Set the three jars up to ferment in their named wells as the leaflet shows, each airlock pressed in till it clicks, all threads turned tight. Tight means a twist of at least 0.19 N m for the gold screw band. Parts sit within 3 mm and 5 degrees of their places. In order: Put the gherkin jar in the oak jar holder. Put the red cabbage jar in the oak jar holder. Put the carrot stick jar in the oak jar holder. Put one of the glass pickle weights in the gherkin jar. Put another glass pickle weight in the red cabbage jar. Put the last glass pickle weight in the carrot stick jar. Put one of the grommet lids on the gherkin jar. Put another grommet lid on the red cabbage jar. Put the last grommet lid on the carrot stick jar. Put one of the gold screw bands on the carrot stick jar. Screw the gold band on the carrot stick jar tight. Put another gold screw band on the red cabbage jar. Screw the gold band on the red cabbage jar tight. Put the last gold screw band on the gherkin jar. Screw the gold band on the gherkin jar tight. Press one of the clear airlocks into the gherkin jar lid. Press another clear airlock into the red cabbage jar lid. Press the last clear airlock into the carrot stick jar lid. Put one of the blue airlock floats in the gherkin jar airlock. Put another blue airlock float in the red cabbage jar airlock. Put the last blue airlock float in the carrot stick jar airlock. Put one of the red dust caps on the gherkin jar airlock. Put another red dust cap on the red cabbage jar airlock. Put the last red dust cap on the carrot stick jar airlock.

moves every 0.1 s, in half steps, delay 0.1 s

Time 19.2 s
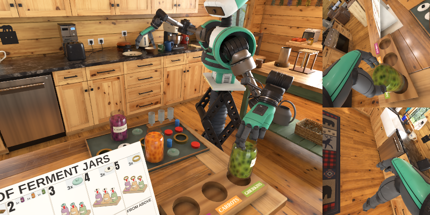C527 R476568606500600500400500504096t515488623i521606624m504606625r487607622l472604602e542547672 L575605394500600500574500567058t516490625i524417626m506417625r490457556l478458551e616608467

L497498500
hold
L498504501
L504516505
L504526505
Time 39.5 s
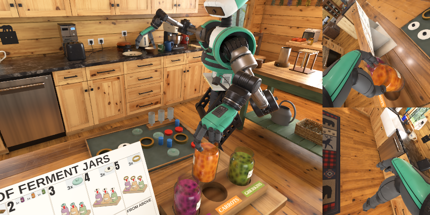C527 R476568606500600500400500504096t515488623i521606624m504606625r487607622l472604602e542547672 L543601383500600500584500554058t515490625i524417625m506417625r490457556l478459551e608597447

L534516462499486498500
L516524481499492498500
L502524493500496500500
L496514498
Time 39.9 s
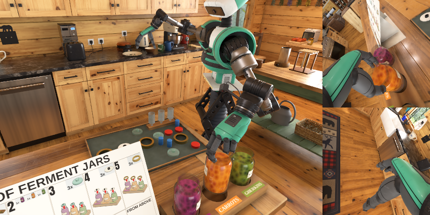C527 R476568606500600500400500504096t515488623i521606624m504606625r487607622l472604602e542547672 L548605378500600500581500559058t515489625i524417625m506417625r490457556l478459551e609598449

L494504499
hold
hold
hold
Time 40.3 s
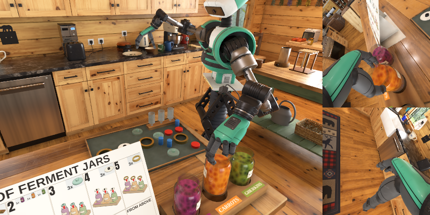C527 R476568606500600500400500504096t515488623i521606624m504606625r487607622l472604602e542547672 L548607378500600500580500559058t515490625i524417625m506417625r490457556l478459551e609598449

hold
L499498498
hold
hold
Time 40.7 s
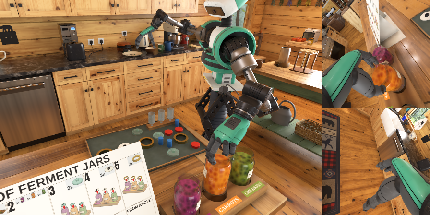C527 R476568606500600500400500504096t515488623i521606624m504606625r487607622l472604602e542547672 L548607378500600500580500559058t515490625i524417625m506417625r490457556l478459551e609598449

hold
L499510498
L502524499
L502530499
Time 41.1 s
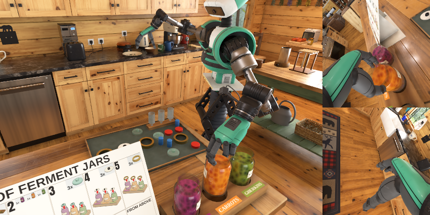C527 R476568606500600500400500504096t515488623i521606624m504606625r487607622l472604602e542547672 L549608378500600500580500559058t515490625i524417625m506417625r490457556l478459551e609599450

L499526498
L496522498
L497524500
L497524500
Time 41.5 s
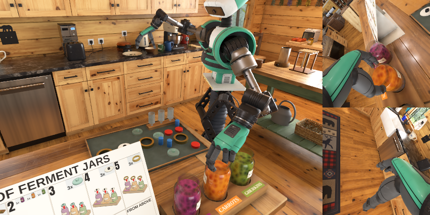C527 R476568606500600500400500504096t515488623i521606624m504606625r487607622l472604602e542547672 L549614378500600500580500559058t515490625i524417625m506417625r490457556l478459551e609601452

L497520500
L497514500
L497512500
hold
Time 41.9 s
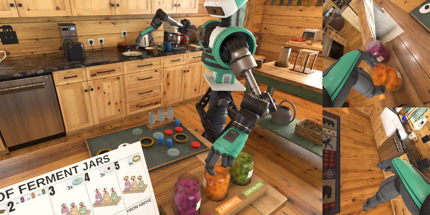C527 R476568606500600500400500504096t515488623i521606624m504606625r487607622l472604602e542547672 L549618378500600500580500559058t515489625i524417625m506417625r490457556l478459551e610602454

hold
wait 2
L498508497t502479497i499511499m500511498
Lt499500500i500501500m500501500
Lt500501500i500499500m500499500
